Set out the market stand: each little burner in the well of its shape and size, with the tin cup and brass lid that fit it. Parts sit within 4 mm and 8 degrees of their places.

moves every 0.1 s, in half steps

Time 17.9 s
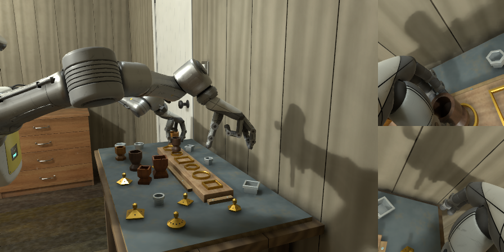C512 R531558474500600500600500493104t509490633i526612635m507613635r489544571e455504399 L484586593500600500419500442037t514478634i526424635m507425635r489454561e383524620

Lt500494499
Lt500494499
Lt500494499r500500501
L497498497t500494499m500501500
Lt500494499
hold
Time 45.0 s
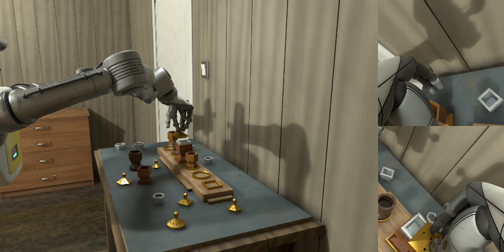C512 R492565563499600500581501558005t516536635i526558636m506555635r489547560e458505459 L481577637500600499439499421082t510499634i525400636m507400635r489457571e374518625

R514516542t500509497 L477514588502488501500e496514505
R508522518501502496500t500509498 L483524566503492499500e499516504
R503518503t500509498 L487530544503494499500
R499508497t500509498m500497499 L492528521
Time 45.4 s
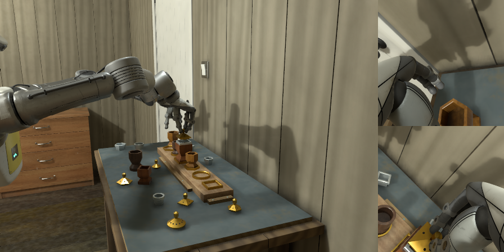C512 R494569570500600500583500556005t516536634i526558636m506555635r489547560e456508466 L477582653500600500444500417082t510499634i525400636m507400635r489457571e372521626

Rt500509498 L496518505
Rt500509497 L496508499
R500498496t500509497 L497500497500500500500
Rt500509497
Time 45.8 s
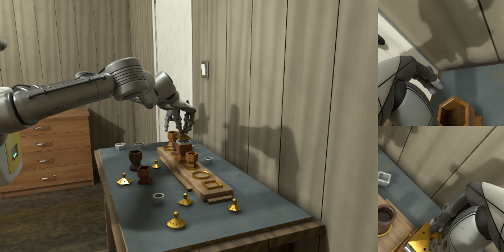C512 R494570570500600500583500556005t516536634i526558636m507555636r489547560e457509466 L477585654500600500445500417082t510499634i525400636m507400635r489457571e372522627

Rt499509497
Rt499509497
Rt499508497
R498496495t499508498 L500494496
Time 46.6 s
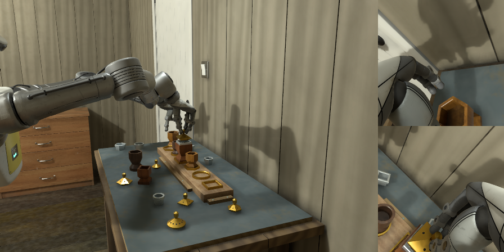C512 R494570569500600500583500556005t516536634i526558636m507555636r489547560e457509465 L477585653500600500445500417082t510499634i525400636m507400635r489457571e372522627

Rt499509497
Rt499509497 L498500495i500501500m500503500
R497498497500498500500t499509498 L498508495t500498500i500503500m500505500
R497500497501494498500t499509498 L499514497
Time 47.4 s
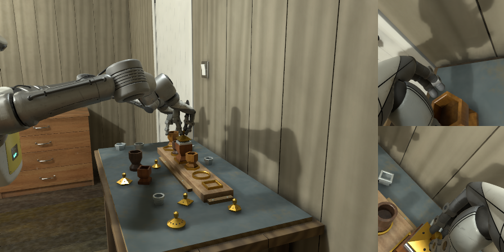C512 R494571569501600501581498559005t516536634i526558636m507555636r489547560e458510464 L477591653500600500445500417073t511496634i525405636m507409636r489457571e373525627

R499506497t499509498 L499514497t500498500i500503500m500505500
R499504497t499509498 L499510497i500503500m500505500
R499502497t499509498 Lt500498500i500503500m500505500
R497500497t499509497 L497502497t500498500i500504500m500505500
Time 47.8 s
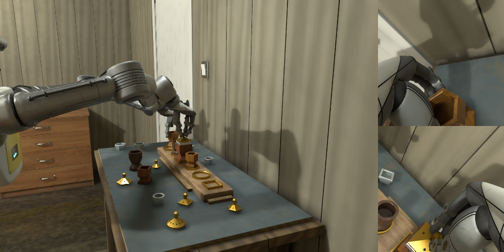C512 R494573569501600501581498559005t516536634i526558636m507555636r489547560e458511464 L477594653500600500445500417066t511494634i525409636m507415636r489457571e373527627

R497498497t499509497 Li500504500m500506500
Rt499509497 Lt500498500i500504500m500501500
Rt499509498 Lt500498500i500504500
Rt499509498 Lt500498500i501505500
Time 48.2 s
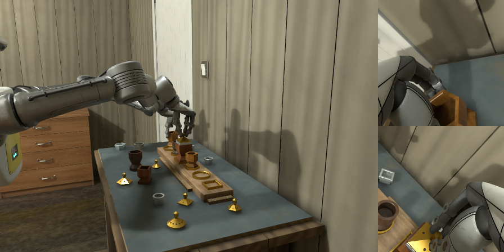C512 R494573569501600501581498559005t516536634i526558636m507555636r489547560e458511464 L477594653500600500445500417060t512492634i525414636m507418636r489457571e373527627

Rt499509498 Lt501497500i501505500
Rt499509497 L499496497i500506500
Rt499509497 Lt500501500i500506500
Rt498509497 Lt500499500i500502500m500502500
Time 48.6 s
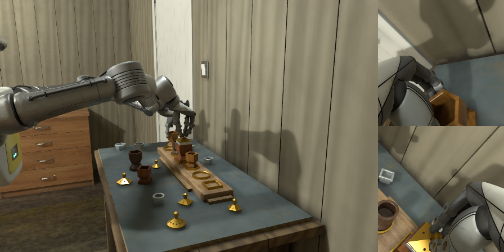C512 R494573569501600501581498559005t516536634i526558636m507555636r489547560e458511464 L477594653500600500445500417057t512491634i526419636m507417636r489457571e373527627

Rt498509498 Lt500493499i500502499m500504499r500500499
Rt498509498 Lt501489499i499503499m500505499r500500497
Rt499505499i499496499m500499499 L499492497t500490500
R499500497t500501500i500499500m500499500 L499482497t500490500i499507499m499506499r500500497
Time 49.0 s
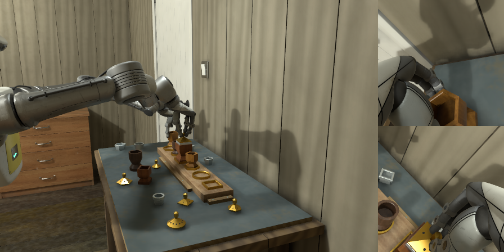C512 R494573569501600501581498559006t516535635i526558636m507555636r489547560e458511464 L477594653500600500444500417054t512490634i526419636m507419635r489457568e373527627

Rt500499500i500501500m500501500 L497468490500502500500t500490500r500500497
L498452478500508500500t500490499r500500497e499476497
R498494495t500499500i500501500m500502500 L497446463500516500500t500490499m500505499r500499497e494470500
R498482495i500501500m500502500 L497450445500526500500t500490499r500499497e490478503
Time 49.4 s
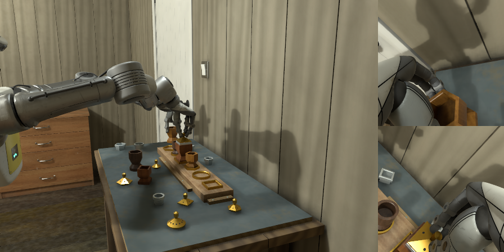C512 R494573569501600501581498559008t516534635i526560636m507556636r489547560e458511464 L477587650500600500441500419054t512490634i526420636m506420635r489457565e371522627

R494466493t499496499i500505500m500505500 L497460435500534500500t500490500r500499497e483482504
R487452484501504498500t499493499i499511499m500511500r500498505 L496470430500536500500t500490500r500499497e486484503
R475450469500510500500t499491500i499512499m500515500 L498476426500536500500t500489500e493488502
R457462450500520500500t498490500i500512499m500515500r500499506 L499478423500536500500t500489500m500504499r500499499e496492500
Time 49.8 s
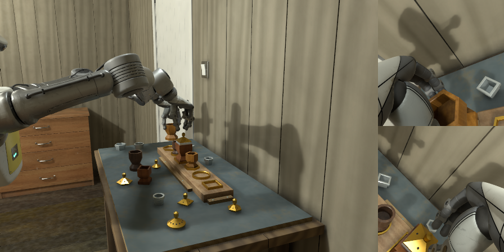C512 R491564566502600501583498556025t515527634i525569636m507568636r489545564e457505461 L477579635500600501421501439054t512490634i526420635m507420635r489455561e367518629

R443482431499528502500t498490500i500511500m500513500r500499506e500464461 L497484424497536501500t500489500r500498499e498494499
R434502421499534502500t498489500i500511500m500511500e500470461 L498490426497534501500t500489499i500505499e501496498
R431516418499536502500t498489500i500511500m500510500r500499503e499480468 L499498435500528500500t500489499
R430526420497538503500t498489500i500510500m500510500e501490475 L497512445500522500500t500489499
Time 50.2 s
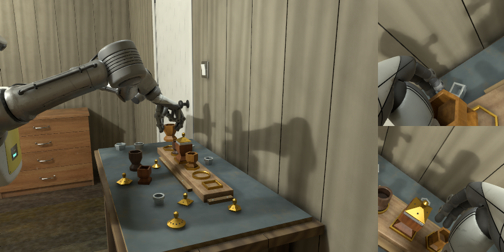C512 R478564550502600502594498535054t513514634i525584635m507583636r489544570e457498451 L476577619500600501408500460054t512490634i526420635m507420635r489453560e365516629

R434532421497538503500t498490500i500510500m500510500e500492483 L498520461498514499500t500490500
R435540424497538503500t499494500r500500501e502498488 L499522480t500490500
R436550427497536503500t500498500e503508497 L499516491t500490500
R441560431497536503500t500501500e506518507 Lt500489500
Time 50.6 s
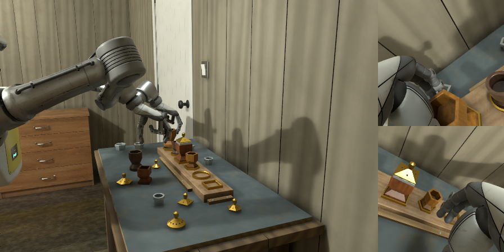C512 R464572535501600501600499508072t511505634i525593636m507593636r489544571e458497447 L476582614500600500406500466054t512490634i526420635m507420635r489453560e366518629

R451566443497532501500t500502500e508526514 Lt500489500
R467566462497522501500t500503500 Lt500489499
R481558478497512501500 L498498499t500489499
R492542488 Lt500490499
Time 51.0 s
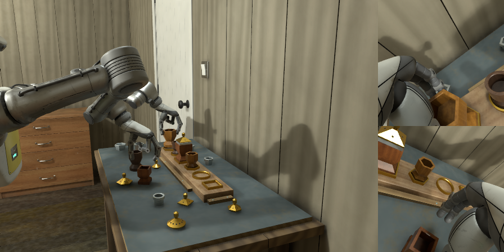C512 R457586526500600500600500491070t512508634i525593635m507593636r489544571e459503450 L476582614500600500406500466054t512490634i526420635m507420635r489453560e366519629

R496524494 Lt500490500
Lt500490500
Lt500489500
Lt500489499
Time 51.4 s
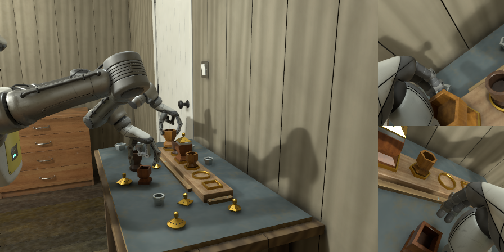C512 R456589526500600500600500490069t512508634i525593635m507593636r489544571e460506451 L476582614500600500406500466054t512490634i526420635m507420635r489453560e366519629

Lt500489499
R501502498t500501500i500497500m500497500 Lt499490499
R500510500t501503500i500495500m500495500 L500498500t499490500
R499516502m500495500 L501500503t499490500
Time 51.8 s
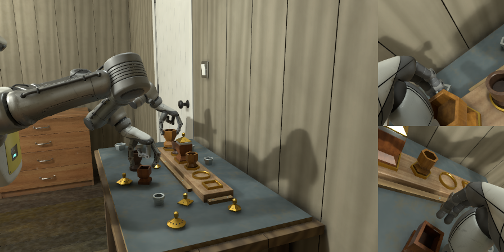C512 R457590526500600500600500490066t512509634i525591635m507591636r489544571e460506451 L476582614500600500406500466054t512490634i526420635m507420635r489453560e366519629

R501520503t501503500i500495500m500495500 L500502504t499489500
R501522503t501503500i500495500m500495500 L500504504t499489499
R500522500t501504500i500495500m500495500 L500508500t499489499
R499518497t501504500i500495500m500494500 L499510497t499489499
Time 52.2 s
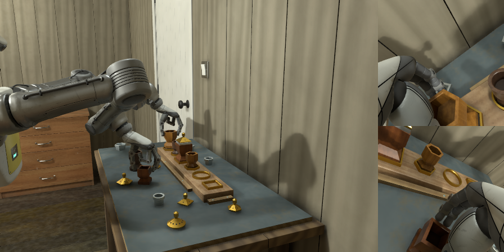C512 R457596527500600500600500490054t513514634i525584636m507583636r489544571e461510453 L477584616500600500406500466054t512490634i526420635m507420635r489453560e366520629

R499514497t501504500i500495500m500494500 L497508497t499490500
R499512497t501504500i500495500m500494500 L497506497t499490500
Rt501505500i500495500m500494500 L499502497t499490500
R499502497t501505500i500495500m500494500 L499500497t499489499
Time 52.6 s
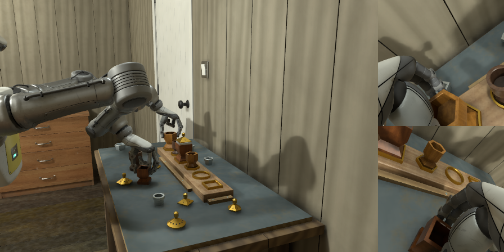C512 R457598527500600500600500490044t513518634i525578636m507577636r489544571e461512453 L477586616500600500406500466054t512490634i526420635m507420635r489453560e366521629

Rt500501500i500495500m500497500 Lt499489499
Ri500498500m500500499 Lt499489499
Rt500506499m500497498r500500499 Lt499490499
Rt501511498i500497499m500495498r500500497 Lt499490500
Rt501511499m500494499 Lt499490500
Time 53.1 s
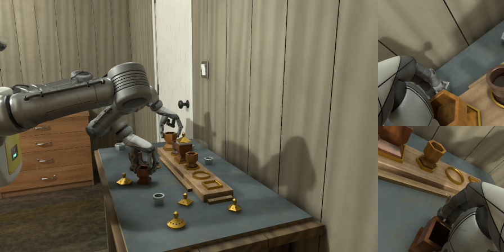C512 R457598527500600500600500490041t513519634i526576636m507575635r489544570e461512453 L477586616500600500406500466054t512490634i526420635m507420635r489453560e366521629

Rt501510499i500495499r500500497 Lt499489500
Rt501509499r500500497 Lt499489499
Rt501510498r500500497 Lt499489499
Rt501510498r500500497 Lt499489499
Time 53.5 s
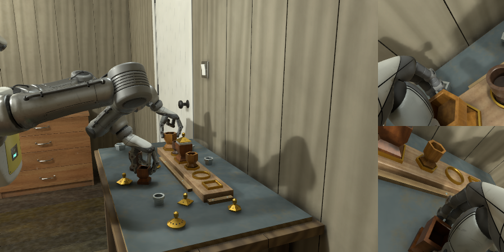C512 R457598527500600500600500490040t513519634i526576635m507575636r489544566e461512453 L477586616500600500406500466054t512490634i526420635m507420635r489453560e366521629

Lt499490499
R497494497t501510499i499496499r500501497e497490501 L500498496t499494500i499503500m500503499
R497482497e496484500 Lt500499500i500501500m500501500
R507472494 L499498497t500501500i500499500m500499500
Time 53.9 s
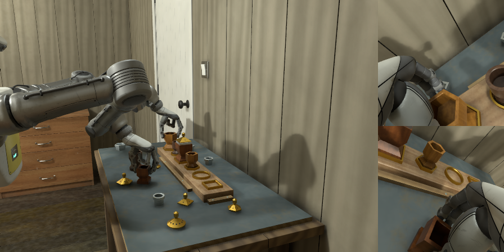C512 R457597527500600500600500490040t513519634i526576635m507575636r489545563e461510453 L477586615500600500406500466055t512491634i526420636m507420635r489453560e367521629

R524464488t501510499r500501498
R547464477500494500500 L499494497t500501500i500499500m500498500
R573470466500486500500 L499484497i500498500
R590476459500480500500t501510499r500501499 L502470494t499504500i500495500m500496500
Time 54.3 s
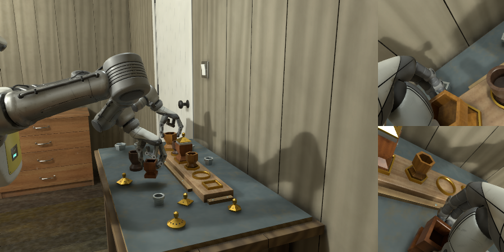C512 R467590523500600499600500495040t513519634i526576635m507575636r489546561e461507443 L477585616500600500406500466058t512493634i526418635m507418636r489453560e366521629

R596478455502476501500e503494413 L506454489500502500500t499506500i500489500m500489500r500502505
R598476456502474501500 L516452480502504501500t499506500i500487500m500486500r500503507
R598476456501476498500 L532460467502506501500t500503500r500503507
R598478456501476498500 L550474453500510500500t500500499r500501506
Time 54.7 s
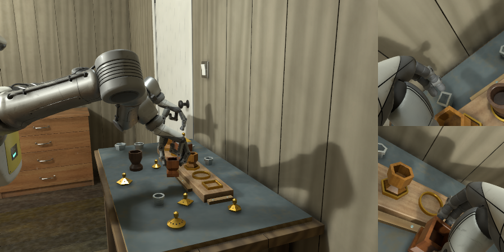C512 R488585514500600499599500514040t513519634i526576635m507575636r489546560e461505425 L481576612500600500405500468078t510499634i526405636m507405636r489456567e370517627

R600478457503476499500 L566488439500516500500t500498500m500499500e571500460
R598480456503476499500 L573494431500518500500t500498500r500500503e578504453
R595484457501476498500 L574496430500518500500t500497501e580510447
R583494461501480498500 L571496431501516498500t500497500e577512444
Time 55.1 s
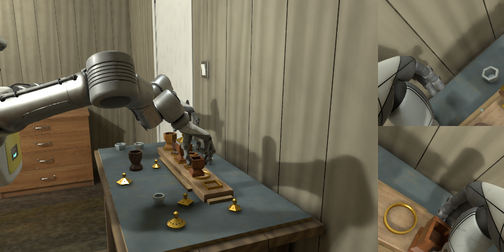C512 R510582505500600499595500532040t513519634i526576635m507575636r489546560e460506413 L497575598499600500402499481077t511497634i526404636m507403636r489457571e385517617

R564508471500488500500 L570500433501516498500
R541518481501494498500 L570508433501518498500
R520520493 L569520436501518498500
R506516496e505510508 L559538445501516498500
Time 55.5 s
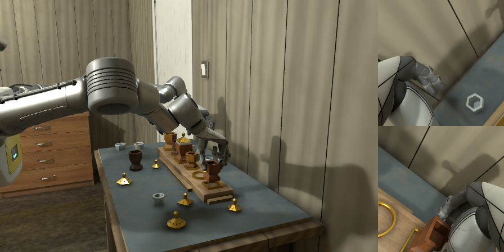C512 R520585500500600499593500537040t513519634i526576635m507575636r489546560e460510411 L511576585499600500400499492074t511494634i526404636m507403636r489457571e401521604

R498508499 L544558457501514498500
L528566470499512497500
R495498502500500500500 L514566486499508497500
L504552495
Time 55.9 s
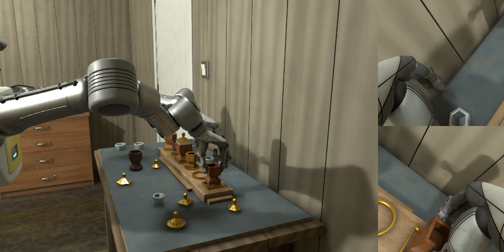C512 R521587500500600500593500537040t513519634i526576635m507575636r489546560e460510411 L520589577499600500400499502074t511494634i526404635m507403636r489457571e408530595

L498534499e509522486
L496518499e505510491
hold
hold
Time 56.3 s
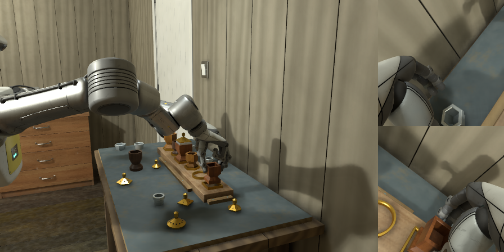C512 R521586500500600500593500537040t513519634i526576635m507575636r489546560e460510411 L521596576500600500400500503074t511494634i526404635m507403636r489457571e409533595

L496500500
hold
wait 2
R497496503 L495498502
L494498504
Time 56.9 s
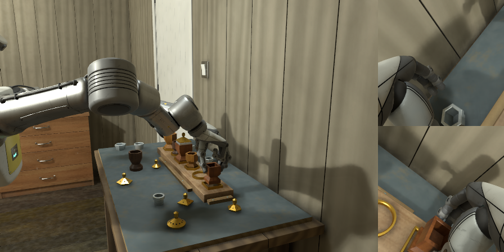C512 R521587500500600500593500537040t513519634i526576635m507575636r489546560e460510412 L521596576500600500400500503074t511494634i526404635m507403636r489457571e408533595

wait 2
L496498499
Lt500499500i500501500m500501500
R496500500 L496502499t501495500i500504500m500505500
R497504501498498499500 L496506500i500505500
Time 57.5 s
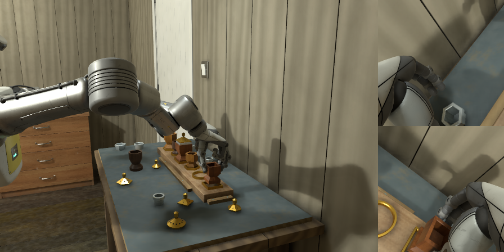C512 R520587500500600500593500537040t513519634i526576635m507575636r489546560e460510412 L521596577500600500400500503072t511493634i526405635m507405636r489457571e408533595

R498508499 L496510500t501495500i500505500m500505500
R498510499 L496512499t501495500i500505500m500505500
R498510499 L496514499t501495500i500505500m500505500
R497508501 L496514499t501496500i500505500m500505500
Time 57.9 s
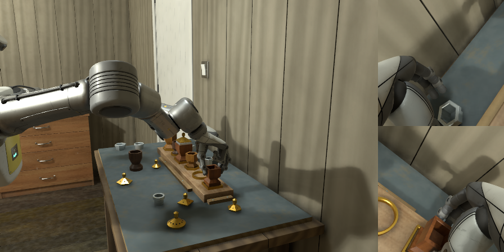C512 R521589500500600499592500538040t513519634i526576635m507575636r489546560e461511412 L521599577500600500400500503058t513486634i526412635m507412636r489457571e408535595

R496506500 L497512501t501496500i500505500m500506500
R496504499 L497510501t501496501i500505500m500506500
L496508500t501496501i500505500m500506500
L496506499t501496500i500505500m500506500
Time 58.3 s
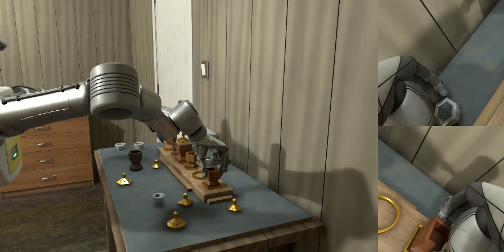C512 R520591500500600499592500538040t513519634i526576635m507575636r489546560e461512412 L521602577500600500400500503047t513482634i526418636m507419636r489457571e408537595

Lt501495500i500505500m500506500
L496500500t501495500i500505500m500506500
L496500500t501496500i500506500m500506500
Lt500500499i500506500m500501500
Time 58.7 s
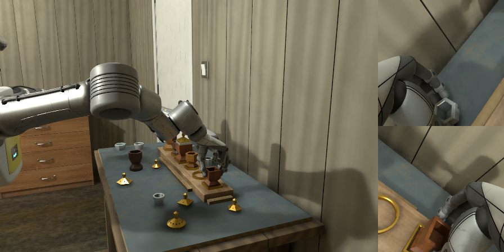C512 R520591500500600499592500538040t513519634i526576635m507575636r489546560e461512412 L521603577500600500400500503037t514477634i526424636m507425636r489457571e409537595

R497498501 Lt500497500i499501500m500502499
Lt501491498i499501499m500504498r500500499
Lt501488498i499502499m500505498r500500497
Lt501489498
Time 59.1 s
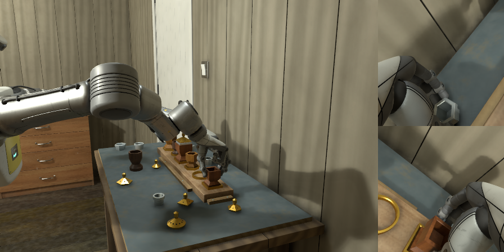C512 R520591500500600499592500538040t513519634i526576635m507575636r489546560e461512412 L521603577500600500400500503035t514477634i525425635m507426636r489457571e409537595

Lt501491498i500504499r500500497
Lt501491498r500500497
Lt500491498r500500497
Lt500491499r500500497
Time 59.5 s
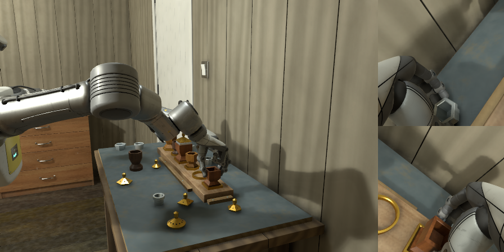C512 R520591500500600499592500538040t513519634i526576635m507575636r489546560e461512412 L521603577500600500400500503035t514477634i526425635m507426635r489456566e409537595

Rt501508499m500495499 L496496499
Rt500503500i500499500m500498500 L496490499t500490499r500499497
Rt500499500i500501500m500501500 L496480500
R498500499 L496460499
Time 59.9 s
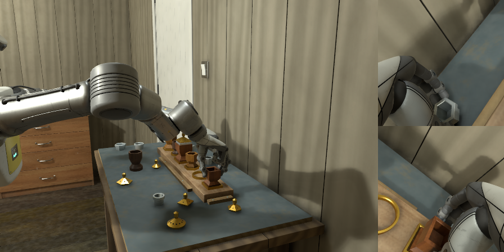C512 R521591500500600499592500538042t513518634i526576635m507576636r489546560e461512412 L521601577500600500400500503035t514477634i526425635m507426635r489456563e408536595

Ri500501500m500501500 L495440496500496500500t500490498r500499498
R497490501t500499500i500501500m500501500 L489422489500488500500t500490498e501452498
R496478500t500498500i500503500m500503500 L486410482500482500500t500490498r500499499
R487462495500498500500t499495500i500507500m500507500r500499502 L476412467500478500500t500491498r500499499
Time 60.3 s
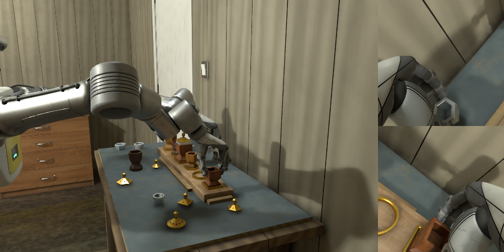C512 R521590500500600499592500538044t513517634i526577635m507577636r489546560e461511412 L520588575500600500400500497035t514476634i526425635m507426635r489455561e407526597

R474454490500494500500t499493500i500510500m500511500r500499505 L469424452500478500500t500491498
R455458483500482500500i500509500m500510499r500499506 L459442438499478502500t500491498
R436470476500472500500t500498500r500499506e479476454 L454462425501476503500t500490499
R427484472499468502500t500501500r500499505e476480446 L451482420502478501500t500490499
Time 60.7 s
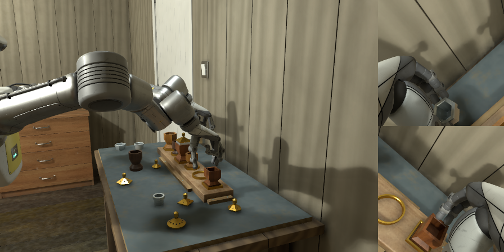C512 R512581497501600499587500549063t512510634i526588635m507589635r489545567e457506404 L511573562500600500403500478035t514477634i526425635m507426635r489454560e406517597

R421492470499466502500r500499504e476488446 L451498421500480500500t500490499
R420502470499464502500r500499503e474496443 L458514437499484502500t500491498
R421508470501462503500t500501500e474496450 L469520452499490502500t500491498
R421514470501464503500 L481522471t500490498
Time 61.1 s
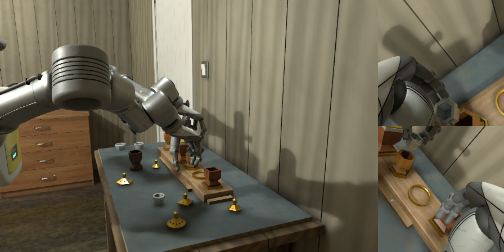C512 R495581490501600499571500571062t512512634i526589635m507590635r489544571e451504391 L503575548501600500406501466035t514477634i526425635m507426635r489454560e407515594

R421518470499464502500 L490520488t500490498
R424530474499464502500 L496512499t500490498
R432540476501464503500 Lt500491498
R450550481501472503500 Lt500491498
